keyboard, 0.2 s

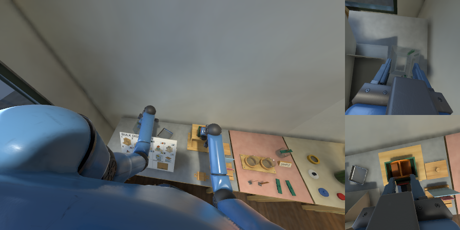R 240 754 410, 6 91 42, 99 0 -14, 42. L -256 780 511, -48 87 13, 26 0 97, 60. Base. Camera 1003, 0 79 61, 100 0 0

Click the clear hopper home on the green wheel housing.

-
